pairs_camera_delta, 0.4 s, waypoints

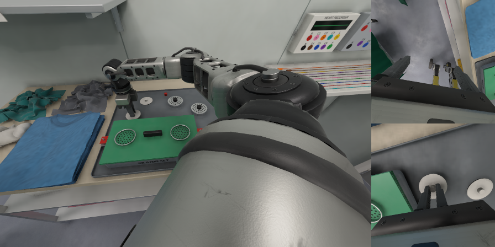R -252 -51 623, 0 67 74, -11 -74 67, 14. L -518 195 106, 0 67 74, 50 -64 58, 110. Base. Head -60 48. Camera 466, 0 -67 -74

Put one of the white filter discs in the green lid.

R: position x=+5 y=-21 z=-75 rotation rx=-1.3 ry=+2.5 rz=+1.9 grip=-14 | base forward=+0 left=+0 turn_left=+0.0
